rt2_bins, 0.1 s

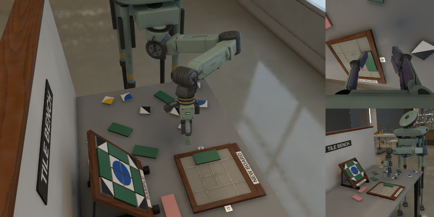R 747 -47 78, 28 -2 -96, -91 29 -28, 63. Base. Camera 1384 -358 885, -69 23 -69, 31 95 0

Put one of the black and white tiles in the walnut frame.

0 116 118 130 130 120 117 122 128 128 128
